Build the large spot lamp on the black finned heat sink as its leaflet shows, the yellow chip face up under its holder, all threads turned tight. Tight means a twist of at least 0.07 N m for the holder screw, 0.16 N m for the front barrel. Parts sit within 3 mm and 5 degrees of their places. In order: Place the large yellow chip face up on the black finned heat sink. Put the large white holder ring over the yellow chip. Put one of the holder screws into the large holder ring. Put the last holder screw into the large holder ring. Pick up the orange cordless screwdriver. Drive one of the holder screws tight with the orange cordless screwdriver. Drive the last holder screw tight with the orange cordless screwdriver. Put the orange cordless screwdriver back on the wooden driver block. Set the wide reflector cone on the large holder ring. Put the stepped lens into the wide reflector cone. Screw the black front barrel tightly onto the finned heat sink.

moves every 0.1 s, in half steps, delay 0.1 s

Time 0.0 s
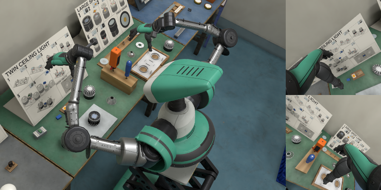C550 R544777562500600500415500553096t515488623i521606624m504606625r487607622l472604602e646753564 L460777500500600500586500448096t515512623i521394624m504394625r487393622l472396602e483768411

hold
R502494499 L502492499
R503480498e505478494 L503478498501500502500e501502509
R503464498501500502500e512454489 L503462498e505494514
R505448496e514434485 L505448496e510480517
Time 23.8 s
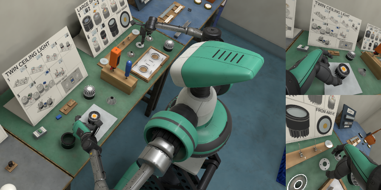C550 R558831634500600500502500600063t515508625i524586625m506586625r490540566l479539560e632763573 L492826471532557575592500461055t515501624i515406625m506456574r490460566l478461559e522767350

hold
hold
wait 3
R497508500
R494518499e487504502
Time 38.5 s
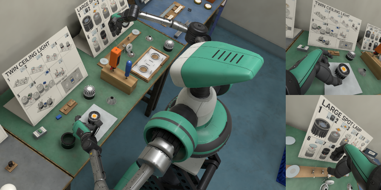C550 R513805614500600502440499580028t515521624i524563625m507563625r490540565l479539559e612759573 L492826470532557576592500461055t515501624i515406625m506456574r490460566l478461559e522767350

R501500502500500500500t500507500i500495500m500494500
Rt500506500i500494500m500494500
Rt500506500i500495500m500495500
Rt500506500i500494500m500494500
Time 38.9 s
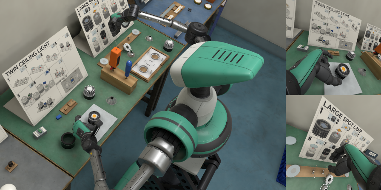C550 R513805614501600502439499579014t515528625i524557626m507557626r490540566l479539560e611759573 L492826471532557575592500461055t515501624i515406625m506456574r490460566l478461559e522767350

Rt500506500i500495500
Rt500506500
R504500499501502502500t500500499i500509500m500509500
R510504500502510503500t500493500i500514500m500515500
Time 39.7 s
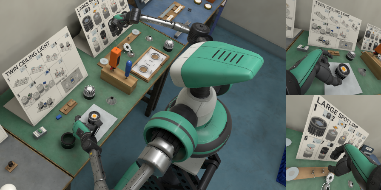C550 R517807614495600505451493587032t515524625i524570626m507571626r490540566l479539560e616760574 L492826470532557576592500461055t515501624i515406625m506456574r490460566l478461559e522767350

R557532503504556529500
R557534503502556530500
R557534503501556532500
R557534503496554532500
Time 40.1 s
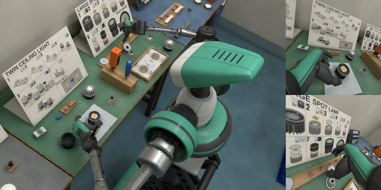C550 R528813615478596514489483598063t515508625i524586626m507586626r490540566l479539560e626763573 L492826470532557576592500461055t515501624i515406625m506456574r490460566l478461559e522767350

R557534503493554535500
R558534505491552536500
R552536504492548533500e525498497
R539536506491540529500
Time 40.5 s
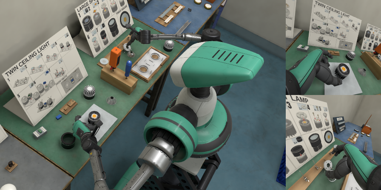C550 R539820616462590523530488595063t515508625i524586626m507586626r490540566l479539560e633765572 L492826470532557576592500461055t515501624i515406625m506456574r490460566l478461559e522767350

R525534507492530523500
R510530507495518514500
R499520506499508506500
hold
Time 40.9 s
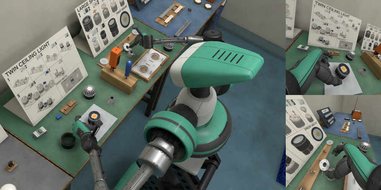C550 R544827617453583529551499586063t515508625i524586626m507586626r490540566l479539560e635765572 L492826470532557575592500461055t515501624i515406625m506456574r490460566l478461559e522767350

R498502501500500500500
hold
hold
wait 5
R497506502
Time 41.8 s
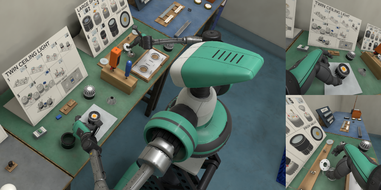C550 R544828618453583529552500585063t515508625i524586626m507586626r490540566l479539560e635766572 L492826470532557576592500461055t515501624i515406625m506456574r490460566l478461559e522767350

R492516506
R484526509
R479532512499502498500
R479532512
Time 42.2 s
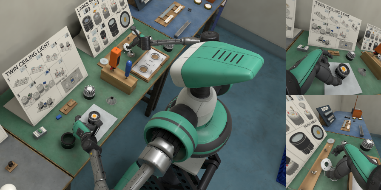C550 R542832619453583529552500585063t515508625i524586626m507586626r490540566l479539560e632768571 L492826470532557576592500461055t515501624i515406625m506456574r490460566l478461559e522767350

R481530511
R487524509
R490518507
R494512505
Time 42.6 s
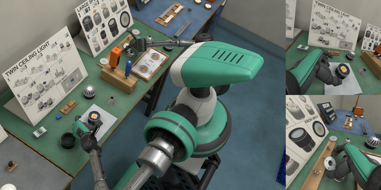C550 R538838621454584529553500585063t515508625i524586626m507586626r490540566l479539560e627772571 L492826471532557575592500461055t515501624i515406625m506456574r490460566l478461559e522767350

R494510502
hold
hold
hold
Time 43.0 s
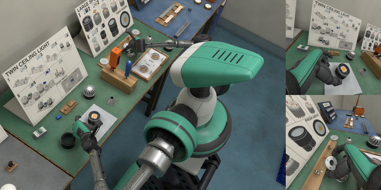C550 R537840622453584529552500585063t515508625i524586626m507586626r490540566l479539560e625773570 L492826470532557575592500461055t515501624i515406625m506456574r490460566l478461559e522767350

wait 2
Rt500504500i500497500m500495500
hold
Rt500504500i500497500m500495500
Rt500504500i500496500m500494500
Rt500504500i500496500m500494500
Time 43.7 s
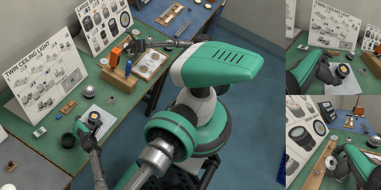C550 R537840622453584529552500585056t515511625i524583626m507581626r490540566l479539560e625773570 L492826470532557575592500461055t515501624i515406625m506456574r490460566l478461559e522767350

Ri500496500m500494500
Rt500504500i500495500m500494500
Rt500499500i500494500m500499500
Ri500494499
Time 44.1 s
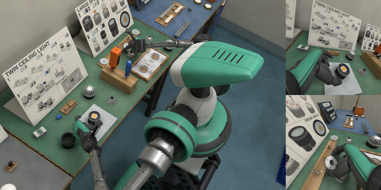C550 R537839622453584529553500585048t515514625i524578626m507575626r490540566l479539560e625773570 L492826470532557576592500461055t515501624i515406625m506456574r490460566l478461559e522767350

Ri500493499
Rt500502500i500498500m500497499
Rt500508499i499498500m500495499r500500498l500500498
Rt500509499r500500497
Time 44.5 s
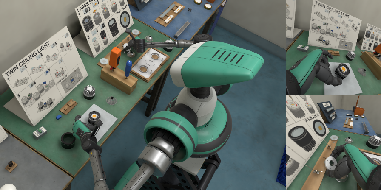C550 R537839622453584529552500585047t515511625i524573625m507575626r490540566l479539560e625773570 L492826471532557576592500461055t515501624i515406625m506456574r490460566l478461559e522767350

Ri499497499l501500497
Rr500500497
Rr500500497l501501497
hold
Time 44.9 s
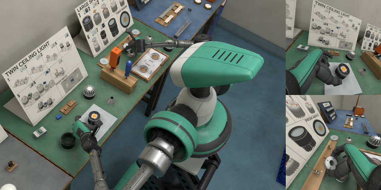C550 R537839622453584529552500585046t515513624i524573625m507574626r490540563l479539557e625773570 L492826470532557576592500461055t515501624i515406625m506456574r490460566l478461559e522767350

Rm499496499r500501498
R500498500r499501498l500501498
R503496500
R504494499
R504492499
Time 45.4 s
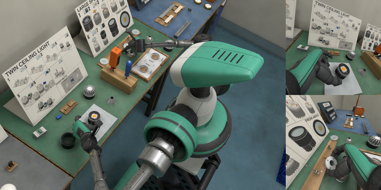C550 R537839622453584529552500585045t515513624i523573625m506574626r490541560l479541554e625773571 L492826471532557575592500461055t515501624i515406625m506456574r490460566l478461559e522767350

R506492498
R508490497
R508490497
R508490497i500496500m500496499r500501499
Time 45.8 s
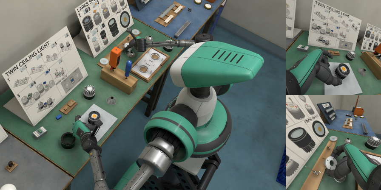C550 R539838621454584529553500585044t515514624i523573625m506573625r490541559l479541553e627772571 L492826471532557576592500461055t515501624i515406625m506456574r490460566l478461559e522767350

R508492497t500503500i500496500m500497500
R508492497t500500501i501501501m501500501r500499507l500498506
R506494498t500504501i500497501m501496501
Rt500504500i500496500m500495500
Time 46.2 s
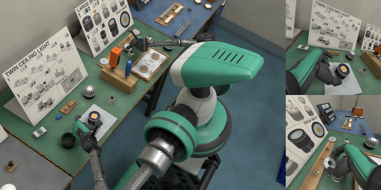C550 R540836621453584529552500585033t515521624i523568625m506569625r490541560l479540555e629771571 L492826470532557576592500461055t515501624i515406625m506456574r490460566l478461559e522767350

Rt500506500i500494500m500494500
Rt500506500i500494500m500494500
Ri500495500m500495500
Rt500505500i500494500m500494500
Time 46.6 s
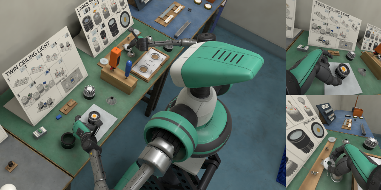C550 R540836621453584529553500585022t515526625i524563626m506563626r490540566l478539559e629771571 L492826471532557576592500461055t515501624i515406625m506456574r490460566l478461559e522767350

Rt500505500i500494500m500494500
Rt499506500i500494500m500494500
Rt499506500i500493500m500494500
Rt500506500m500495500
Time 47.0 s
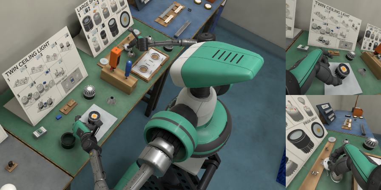C550 R540836621453584529553500585008t515532625i524556626m506555626r490540566l478539559e629771571 L492826470532557576592500461055t515501624i515406625m506456574r490460566l478461559e522767350

R500498500t500498500i500508500m500508500
R503494500496498498500t500491499i500514499m500515499
R504488502489496495500t500485499i500519499m500519499
R506484505485494493500t500482500i500518499m500518500
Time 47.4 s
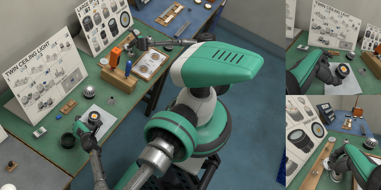C550 R541835621454584528552500585011t515533625i524559626m506560625r490540566l478539559e629771571 L492826470532557576592500461055t515501624i515406625m506456574r490460566l478461559e522767350

R506482505484494492500t500482500i500518500m500518500
R505484504488494494500t500485500i500515500m500514500
R504488502490496497500i500509500
hold
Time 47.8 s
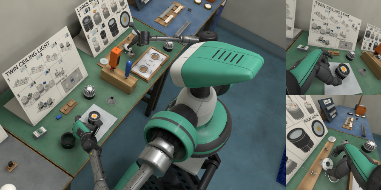C550 R542832621457588518549507587055t515512624i524582626m507582625r490540566l478539559e631768572 L492826471532557576592500461055t515501624i515406625m506456574r490460566l478461559e522767350

R501498502499500498500
hold
hold
hold
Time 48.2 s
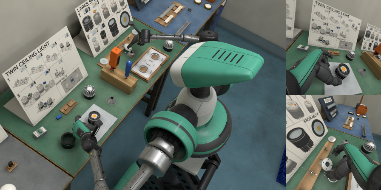C550 R542832621458589516548508587063t515508624i524586625m507585625r490540566l478539559e631768572 L492826471532557576592500461055t515501624i515406625m506456574r490460566l478461559e522767350

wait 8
R498504501
R495512504
R491522504497500500500
R486526505
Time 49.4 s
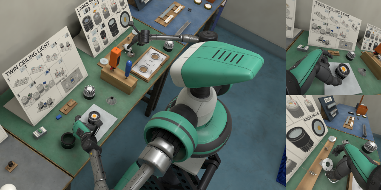C550 R541834622458589515548508587063t515508624i524586625m507585625r490540566l478539559e630768572 L492826470532557576592500461055t515501624i515406625m506456574r490460566l478461559e522767350

R488526504
R491522504
R492518503
R494514502
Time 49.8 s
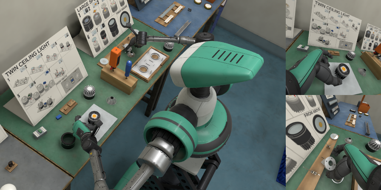C550 R539839623458590514549509587063t515508624i524586625m507585625r490540566l478539559e627771571 L492826471532557575592500461055t515501624i515406625m506456574r490460566l478461559e522767350

R496510501
R497504502
R498502501
hold
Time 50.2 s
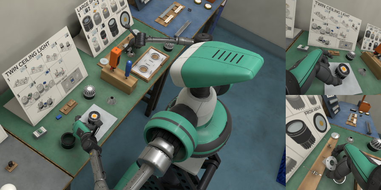C550 R538841623458590514549509587063t515508624i524586625m507585625r490540566l478539559e625772571 L492826471532557575592500461055t515501624i515406625m506456574r490460566l478461559e522767350

hold
Rt500507500i500495500m500495500
hold
Ri500495500
Rt500504500i500495500m500495500
Rt500504500i500495500
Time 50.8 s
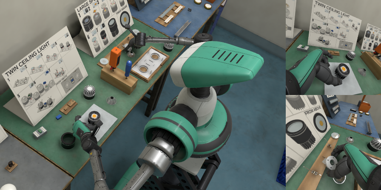C550 R538841623458590515549509587052t515514624i524581625m507581625r490540566l478539559e625772571 L492826471532557575592500461055t515501624i515406625m506456574r490460566l478461559e522767350

Rt500504500i500495500m500495500
Rt500499500i500495500m499500500
Rt500501500i500499500m500499500
Rt500507500i500498500m500498500r500500499l501500499
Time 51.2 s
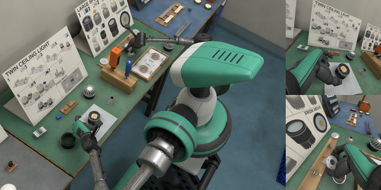C550 R538841623458590514549509587047t515515624i524576625m506577625r490540566l478539559e625772571 L492826471532557576592500461055t515501624i515406625m506456574r490460566l478461559e522767350

Rt501512498i499497499m500496499r500500497l501500497
Rt501511499
Rt501511499i499494499m500494499r500500497l501500497
Rt500510499r500500497l501501497
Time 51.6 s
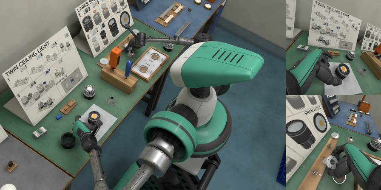C550 R538841623458590514549509587045t515517624i524576625m506577625r490540564l479539557e625772571 L492826470532557576592500461055t515501624i515406625m506456574r490460566l478461559e522767350

hold
Rr500500497l500500498
Rr500501497l500500498
R502498499
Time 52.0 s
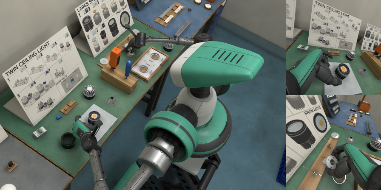C550 R538841623458590514549509587045t515517624i523576625m506577625r490540560l479540554e625772571 L492826470532557576592500461055t515501624i515406625m506456574r490460566l478461559e522767350

R503496498
R504494499r500501498l500501499
R506492498
R507492500
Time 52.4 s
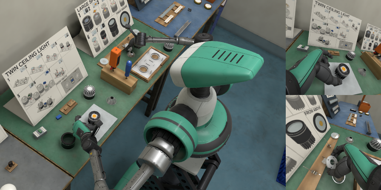C550 R539840623458590514548509587045t515517624i523576625m506577625r490541558l479540552e626772571 L492826471532557575592500461055t515501624i515406625m506456574r490460566l478461559e522767350

R509492499r499501499l500501499
R508492497
R508492497
R509492499
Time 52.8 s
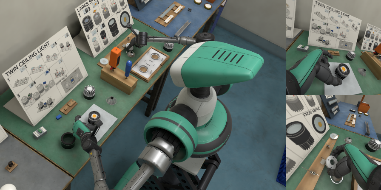C550 R540839622458589514549509587045t515517624i523576625m506577625r490542556l478541551e627771571 L492826471532557575592500461055t515501624i515406625m506456574r490460566l478461559e522767350

R507492500
R504494499
R503496498
R502498499
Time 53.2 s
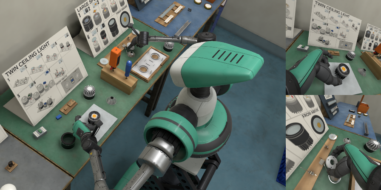C550 R541837622458589515549509587045t515517624i523576625m506577625r490542556l478542551e629770571 L492826470532557576592500461055t515501624i515406625m506456574r490460566l478461559e522767350

hold
hold
hold
hold
hold
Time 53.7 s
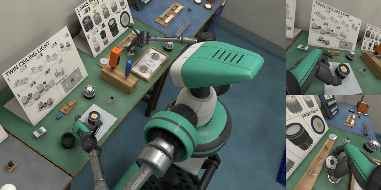C550 R542837622458590514549509587045t515517624i523576625m506577625r490542556l478542551e629770571 L492826471532557576592500461055t515501624i515406625m506456574r490460566l478461559e522767350

hold
R502498499
hold
R504494499
R507492500
R509490499
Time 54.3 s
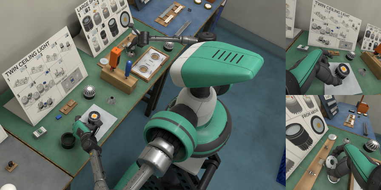C550 R542836622458589515549509587045t515517624i523576625m506577625r490542556l478542551e630770571 L492826471532557575592500461055t515501624i515406625m506456574r490460566l478461559e522767350

R509488496
R509484496
R512482496
R511480495
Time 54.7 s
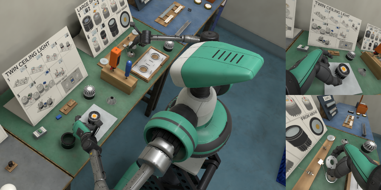C550 R544834621458589515549509587045t515517624i523576625m506577625r490542556l478542551e632768571 L492826471532557576592500461055t515501624i515406625m506456574r490460566l478461559e522767350

R511480495
R509482496
R506486498
hold
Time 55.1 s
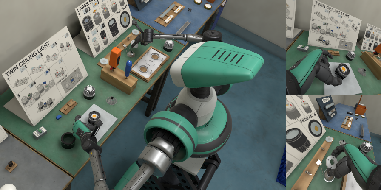C550 R546830620458589515549509587045t515517624i523576625m506577625r490542556l478542551e635766572 L492826470532557576592500461055t515501624i515406625m506456574r490460566l478461559e522767350

R503498500
hold
hold
hold
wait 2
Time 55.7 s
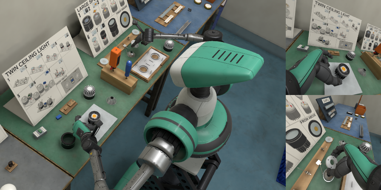C550 R547830620458589514549509587045t515517624i523576625m506577625r490542556l478542551e635765572 L492826471532557575592500461055t515501624i515406625m506456574r490460566l478461559e522767350

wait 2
R502490499
R504476495502498499500
R503454488503492498500
R501438477505486496500
R494420465510474493500
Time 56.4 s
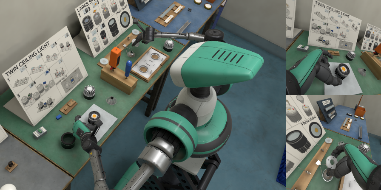C550 R547825619458590515547508588045t515517624i523576625m506577625r490542556l478542551e637764572 L492826471532557575592500461055t515501624i515406625m506456574r490460566l478461559e522767350

R488412452516462488500
R482404444519452486500
R479404441518448484500
R478402439517448486500
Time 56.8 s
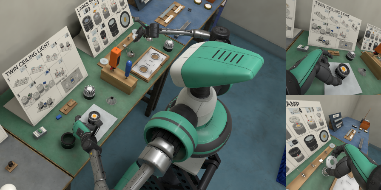C550 R545808610461591514524496597045t515517624i523576625m506577625r490542556l478542551e642758571 L492826470532557576592500461055t515501624i515406625m506456574r490460566l478461559e522767350

R477402440518448487500i500495500m499494499r500501499
R477402440518446487500
R478404439517446486500
R477406438515446487500
